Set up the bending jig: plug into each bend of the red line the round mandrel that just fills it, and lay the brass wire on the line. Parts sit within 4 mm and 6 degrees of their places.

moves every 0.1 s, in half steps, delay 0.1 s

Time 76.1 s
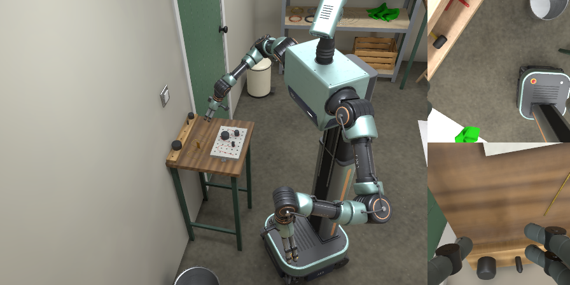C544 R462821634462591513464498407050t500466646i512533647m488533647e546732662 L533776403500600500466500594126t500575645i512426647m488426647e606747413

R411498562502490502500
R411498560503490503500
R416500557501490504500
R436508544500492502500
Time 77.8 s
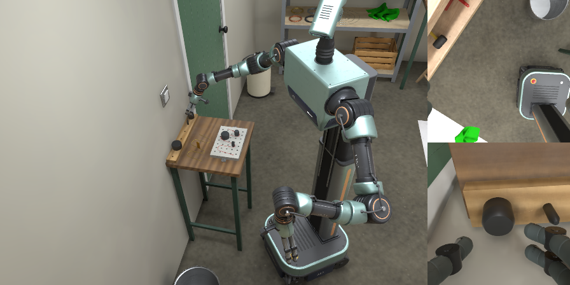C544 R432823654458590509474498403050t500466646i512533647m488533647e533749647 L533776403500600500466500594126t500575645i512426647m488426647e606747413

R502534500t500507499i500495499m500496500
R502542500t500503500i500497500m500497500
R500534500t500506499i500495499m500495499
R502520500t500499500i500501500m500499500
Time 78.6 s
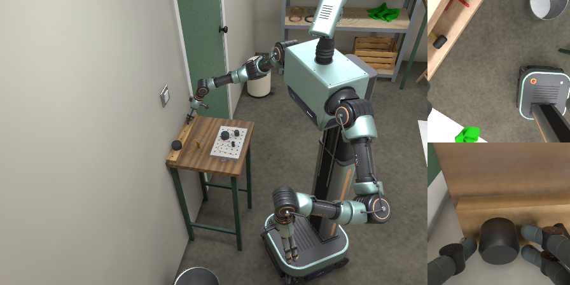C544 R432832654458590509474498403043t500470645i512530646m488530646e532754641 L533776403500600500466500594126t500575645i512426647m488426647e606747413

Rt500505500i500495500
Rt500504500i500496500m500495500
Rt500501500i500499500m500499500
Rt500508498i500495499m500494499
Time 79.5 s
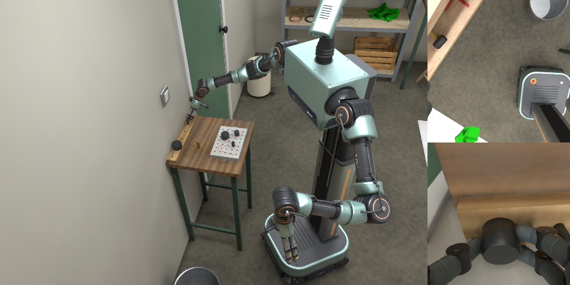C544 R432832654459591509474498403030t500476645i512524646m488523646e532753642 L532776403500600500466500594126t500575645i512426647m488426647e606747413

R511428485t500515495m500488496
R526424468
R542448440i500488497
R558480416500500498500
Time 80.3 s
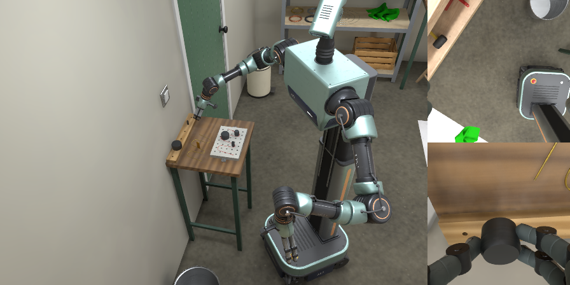C544 R446818632459591510474498403030t500476645i512524646m488523646e543745654 L533776403500600500466500594126t500575645i512426647m488426647e606747413

R564496407
R562496407
R564498407498498498500t500513496i500490497m500490497
R564498407
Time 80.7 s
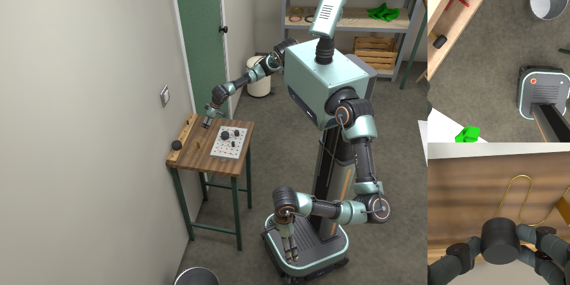C544 R458818614459591509474498403030t500476645i512524646m488523646e551755647 L533776403500600500466500594126t500575645i512426647m488426647e606747413

R562498407t500512496m500491497
R559500412i500491497
R550512426
R539526443
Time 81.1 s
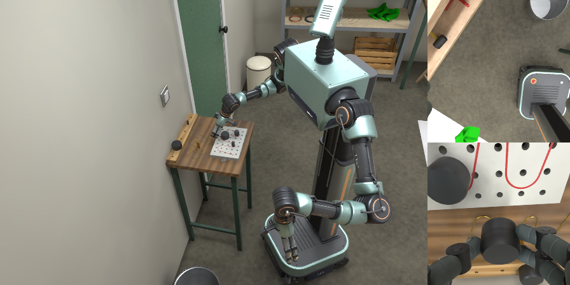C544 R472818592459591508475498403030t500476645i512524646m488523646e564771628 L533776403500600500466500594126t500575645i512426647m488426647e606747413

R524538468i500490497
R510542490
R504530499
hold
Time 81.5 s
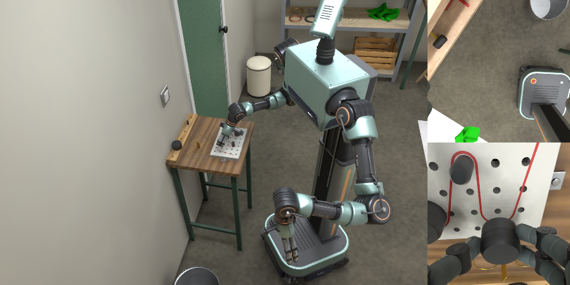C544 R478826584460591509475498403030t500476645i512524646m488523646e574776612 L533776403500600500466500594126t500575645i512426647m488426647e606747413

hold
hold
hold
hold
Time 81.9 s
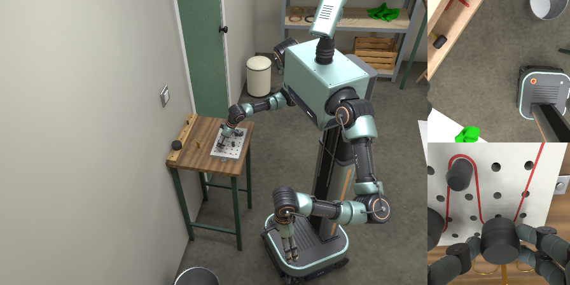C544 R478827584460591508475498403030t500476645i512524646m488523646e574776612 L533776403500600500466500594126t500575645i512426647m488426647e606747413

hold
R501496504
hold
hold
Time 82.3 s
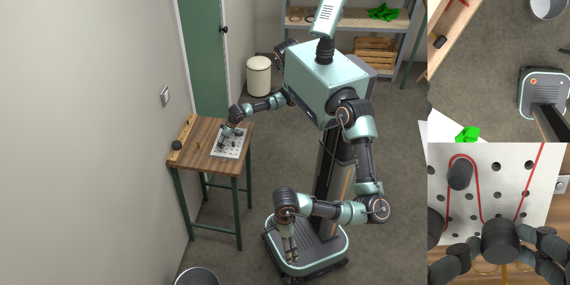C544 R478827584460591508475498403030t500476645i512524646m488523646e574776612 L533776403500600500466500594126t500575645i512426647m488426647e606747413

hold
R502504502500500498500
R502512502
R502516502
R502518502
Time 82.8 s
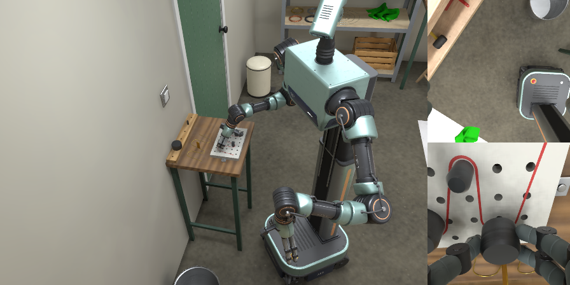C544 R478828584460592508475498403030t500476645i512524646m488523646e573776612 L533776403500600500466500594126t500575645i512426647m488426647e606747413

R502518502
R502514502
R502508502
hold
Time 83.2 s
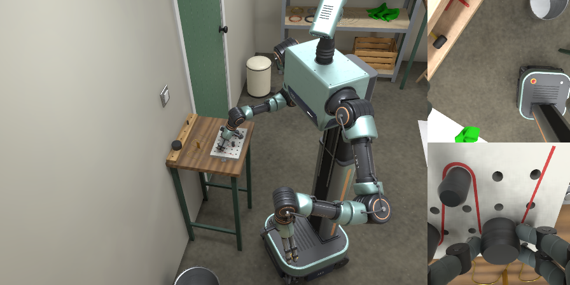C544 R478833584460591508475498403030t500476645i512524646m488523646e574776611 L533776403500600500466500594126t500575645i512426647m488426647e606747413

hold
R502500502t500510497i500492498m500492498
Rt500503499i500497499m500497499
Rt500499500i500501500m500501500
Rt500498500i500502500m500502500
Rt500497500i500503500m500503500
Rt500497500i500504500m500504500
Ri500503500m500503500
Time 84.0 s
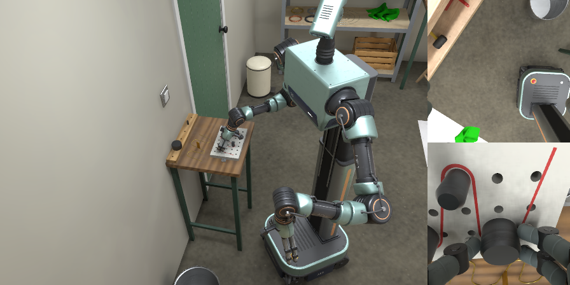C544 R478833584460591508475498403035t500474645i512526646m488526646e574776611 L533776403500600500466500594126t500575645i512426647m488426647e606747413

Rt500498500
R500496502t500498500
R500476502
R497456503t500504500i500496500m500496500
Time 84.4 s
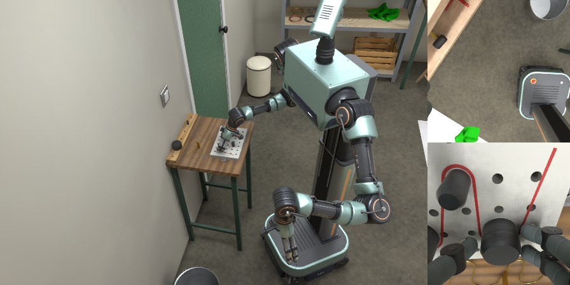C544 R478832584461592508475498403041t500470645i512529646m488529646e574776611 L533776403500600500466500594126t500575645i512426647m488426647e606747413

R481446506503506503500i500490500m500490500
R459446509504516509500t500505500i500495500m500495500
R433466510503524516500t500505500i500495500m500495500
R413488512504530520500t500505500i500496500m500497500
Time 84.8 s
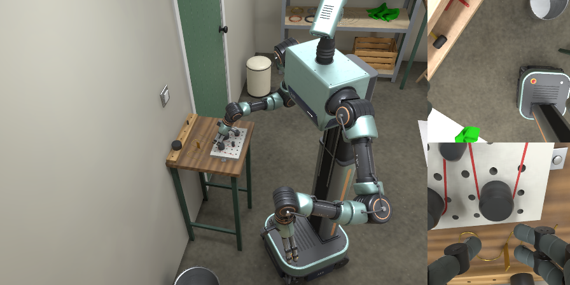C544 R472822585457589513468498405030t500475645i512523647m488522646e570777611 L533776403500600500466500594126t500575645i512426647m488426647e606747413

R405498514505532522500t500501500i500499500m500499500
R415502512505530522500t500507498i500494499m500494499
R440512509503522516500t500503499i500498499m500498499
R471520506502510508500t500508497i500494498m500494498
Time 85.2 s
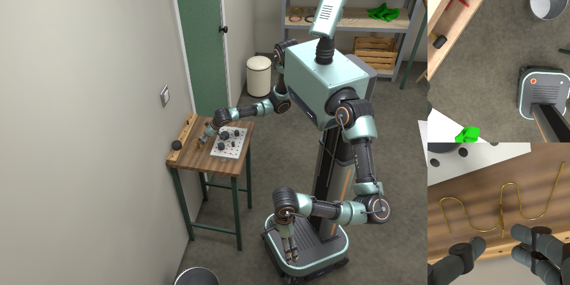C544 R454822588450583525450495414024t500479645i512520646m488520646e557779603 L532776403500600500466500594126t500575645i512426647m488426647e606747413

R491514504501504504500t500498502i500501501m500501501
Rt500497502i500502501
hold
hold
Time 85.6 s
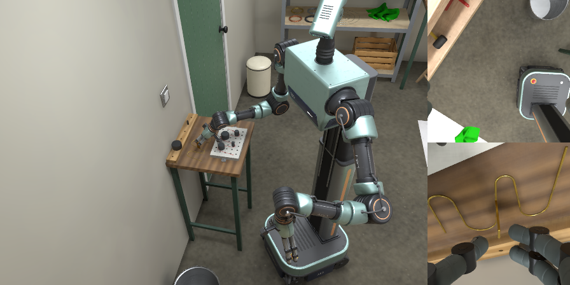C544 R450824588448581528445494416019t500481645i512518646m488518646e555779600 L533776403500600500466500594126t500575645i512426647m488426647e606747413

R493510506t500505500i500496500m500496500
R488520509t500503499i500498500m500498499
R484526512t500507498i500495499m500495499
R484526512t500501500i500499500m500499500
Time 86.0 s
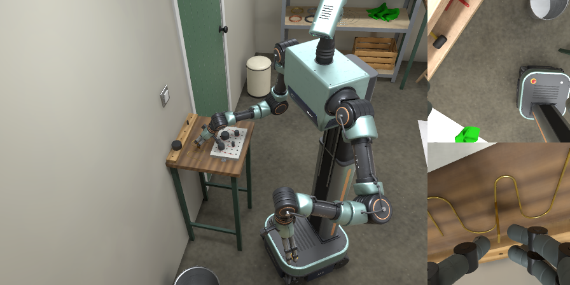C544 R448827589448581528446494416016t500483645i512516646m488516646e554779600 L533776403500600500466500594126t500575645i512426647m488426647e606747413

R484524512498500500500t500504499i500497499m500497499
R488520511t500499501i500499501m500499501
R493512508t500502499i500498499m500498499
Rt500499501i500501501m500501501
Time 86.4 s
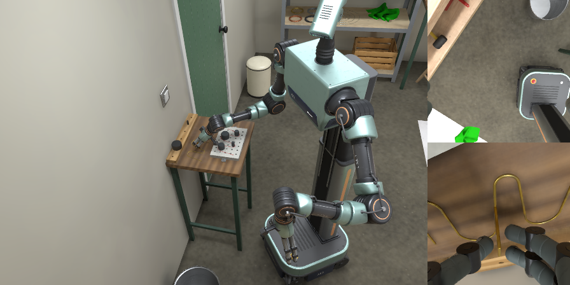C544 R445832591448581528446494416011t500486645i512514646m488514646e550779601 L533776403500600500466500594126t500575645i512426647m488426647e606747413

Ri500500501m500501500
Rt500502501i500497501m500497501
Rt500504500i500495500m500496500
Rt500505500i500494500m500495500
Rt500505500i500494500m500495500
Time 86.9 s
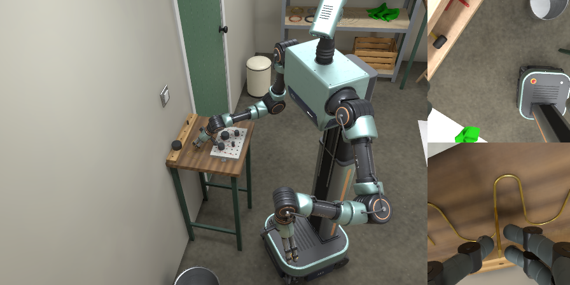C544 R445833591448581528446493416007t500488646i512512647m488512647e550779601 L533776403500600500466500594126t500575645i512426647m488426647e606747413

Rt500505500i500494500m500495500
Rt500501500i500498499m500495500
Rt500504498i500496498m500498499
Rt500508496i500493496m500495497
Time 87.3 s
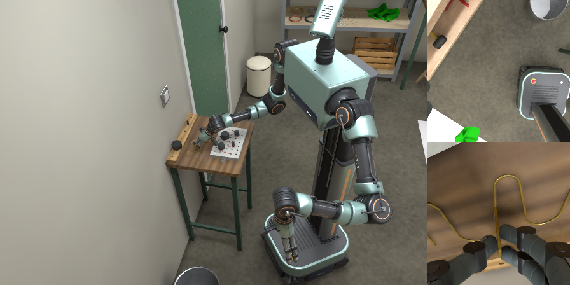C544 R445833591448581528446493416000t500491646i512508648m488508647e550779601 L533776403500600500466500594126t500575645i512426647m488426647e606747413

R500494502t500511494i500491496m500494496
R500476502
R500456502t500509496i500493497
R502436502t500506498i500494498m500495498
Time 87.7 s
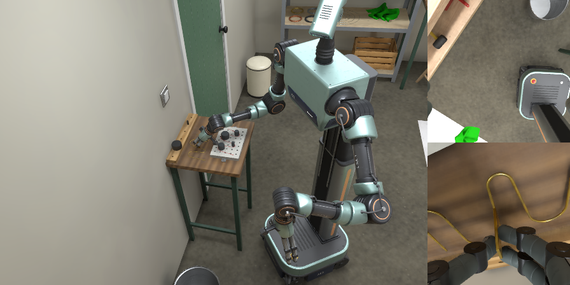C544 R445832591448581527446493416000t500492645i512506646m488507646e550779602 L533776403500600500466500594126t500575645i512426647m488426647e606747413

R509428502
R536438505
R567462506500498500500t500506498i500493497m500496499
R590482509t500507497i500492496m500496498
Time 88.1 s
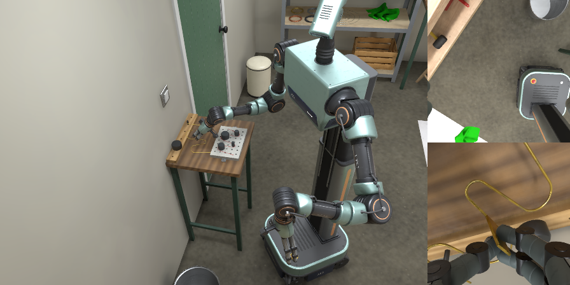C544 R447818591448581527446493416000t500494644i512506647m488505645e552778605 L532776403500600500466500594126t500575645i512426647m488426647e606747413

R596494510500498500500m500495498
R600498509t500507496i500491496
R600500509500498500500
R596500508
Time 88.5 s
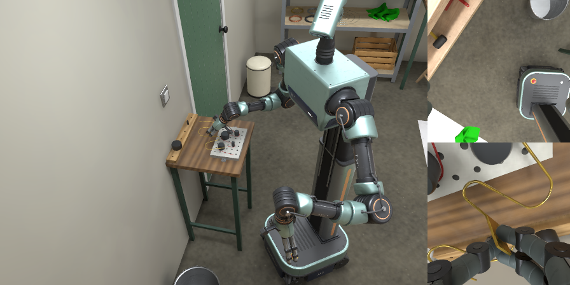C544 R467815593447581526447493415000t500495644i512506646m488504645e570777611 L533776403500600500466500594126t500575645i512426647m488426647e606747413

R586500508
R567506506500498500500
R542512505
R519510504
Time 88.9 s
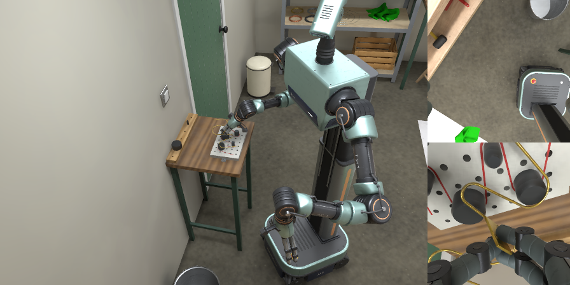C544 R484816594447581526448493415000t500495644i512505646m488504645e588772613 L533776403500600500466500594126t500575645i512426647m488426647e606747413

hold
R500500502
hold
R502496502
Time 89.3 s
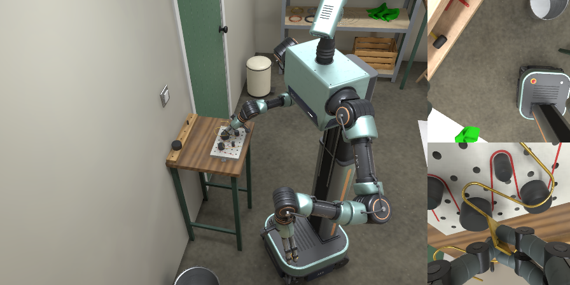C544 R487817594447581526449493415000t500495644i512505646m488504645e591771612 L533776403500600500466500594126t500575645i512426647m488426647e606747413

R502480502
R502466502500502500500
R501470504498508498500
R501482504491516498500
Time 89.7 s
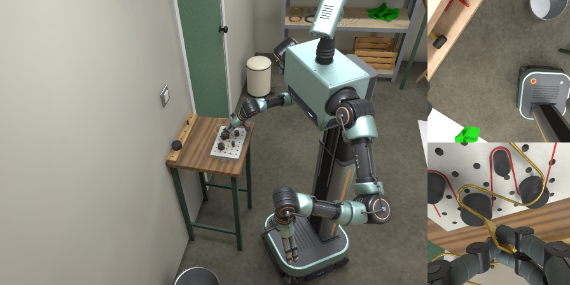C544 R488814594447581526448493415000t500495644i512505646m488504645e591771613 L533776403500600500466500594126t500575645i512426647m488426647e606747413

R500492502487526499500
R501500504483532497500
R501504504483534497500
R501504504483534497500
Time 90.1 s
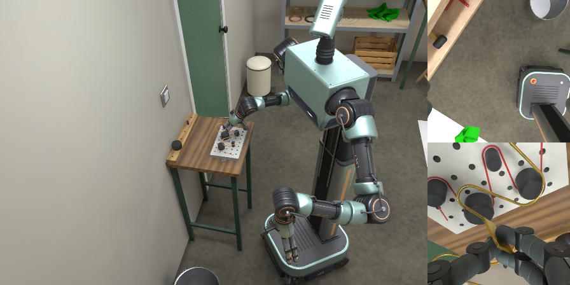C544 R488812594453584527434487426000t500495644i512505646m488504645e586773613 L533776403500600500466500594126t500575645i512426647m488426647e606747413

R501504504483532497500
R503504503481532496500
R501504504481534496500
R501504504483534496500
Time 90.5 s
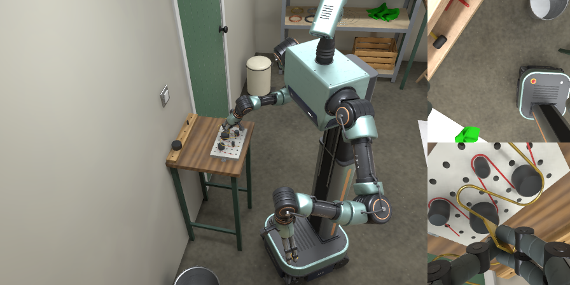C544 R488813595462588527418481446000t500495644i512505646m488504645e580774616 L533776403500600500466500594126t500575645i512426647m488426647e606747413

R501504504483532497500
R501504504485528499500
R503510503489518498500
R503514503494510499500
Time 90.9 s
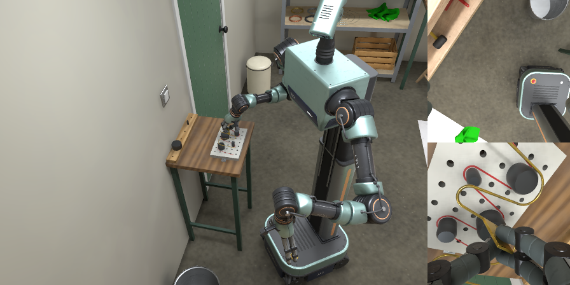C544 R488814595469592524408477467000t500495644i512505646m488504645e574773621 L533776403500600500466500594126t500575645i512426647m488426647e606747413

R502518502
R502522502t500506497i500490495m500495498
R502524502
R502524502
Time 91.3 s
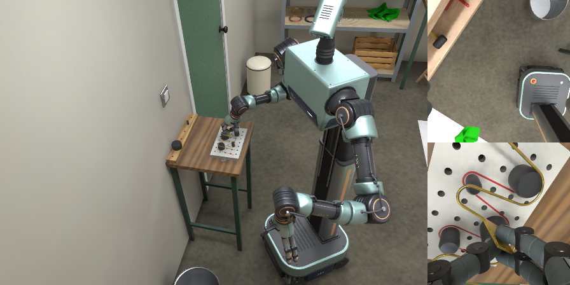C544 R488819596471593523406477475000t500495644i512505646m488503645e574773621 L533776403500600500466500594126t500575645i512426647m488426647e606747413

R502526502
R502528502
R500530502
R500530502
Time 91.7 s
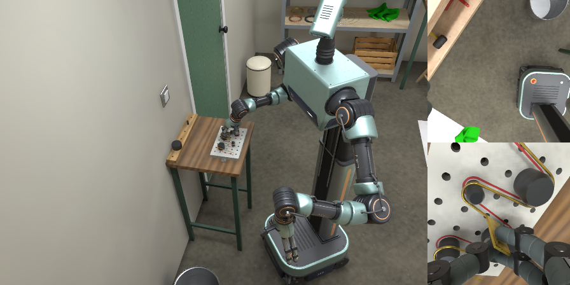C544 R488824595471593523406477474000t500494644i512505646m488503645e576773619 L533776403500600500466500594126t500575645i512426647m488426647e606747413

R502518502
hold
hold
Rt500503499i500495498m500498499
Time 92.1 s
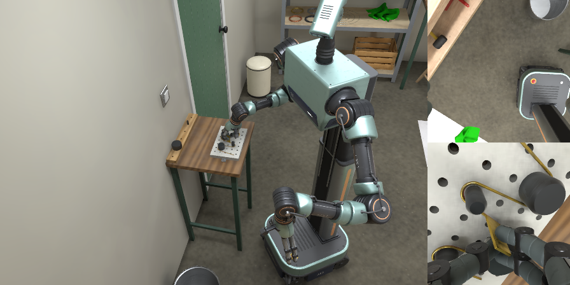C544 R488828595471593523406477474000t500495644i512505646m488503645e577774617 L533776403500600500466500594126t500575645i512426647m488426647e606747413

Rt500499500i500499500m500499500
Rt500498500i500501500m500502500
Rt500497500i500503500m500503500
Rt500497500i500504500m500504500
Rt500491501i500509500m500510501
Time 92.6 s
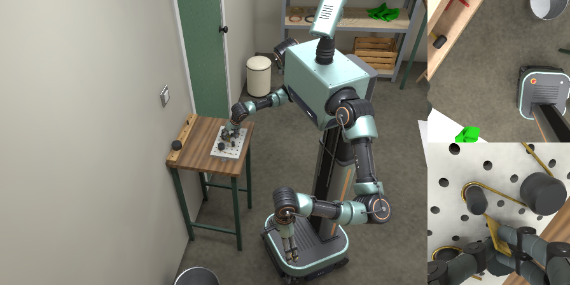C544 R488829595471593523406477474000t500492644i512507646m488505645e577774617 L533776403500600500466500594126t500575645i512426647m488426647e606747413

Ri500511500m500513501
Rt500494501i500507500
Rt500497501m500505501
Rt500498500
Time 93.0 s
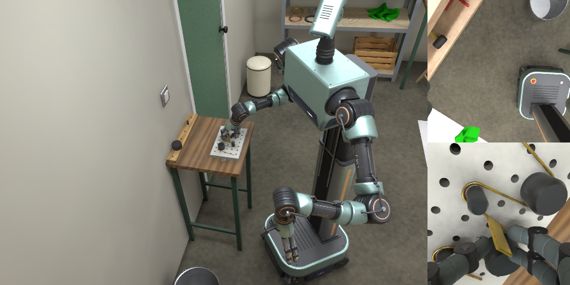C544 R488829595471593523406477474016t500484645i512517646m488517646e577774617 L533776403500600500466500594126t500575645i512426647m488426647e606747413

R500488502t500496500i500503500m500503500
R500470502t500496500
R504454501t500492500i500508500m500508500
R510442500t500493500i500507500
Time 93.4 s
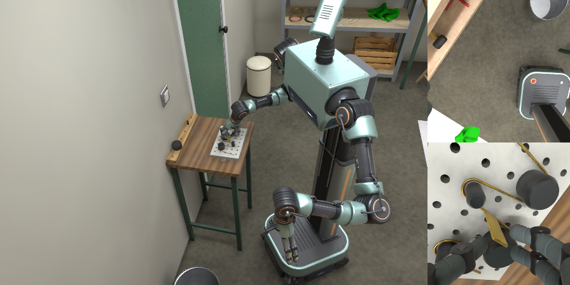C544 R488824595471593523406477474023t500480645i512519646m488519646e576774618 L533776403500600500466500594126t500575645i512426647m488426647e606747413

R516434499
R523430495
R525434495t500499500
R522448497
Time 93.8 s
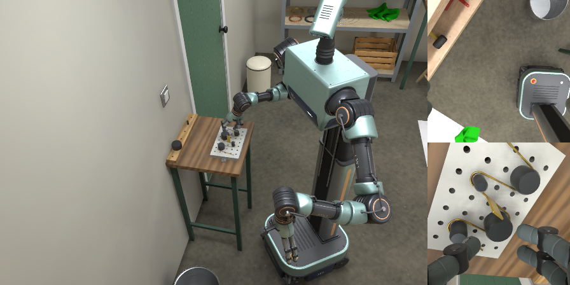C544 R491812595471593522406477474035t500474645i512525646m488525646e575772622 L533776403500600500466500594126t500575645i512426647m488426647e606747413

R514468499
R506488501
hold
hold
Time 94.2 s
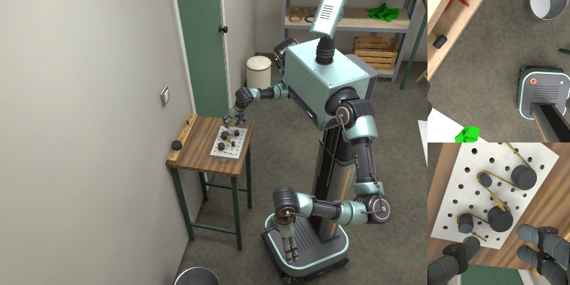C544 R494805594471593523406477474035t500473645i512526646m488526646e575772623 L533776403500600500466500594126t500575645i512426647m488426647e606747413

hold
hold
hold
hold
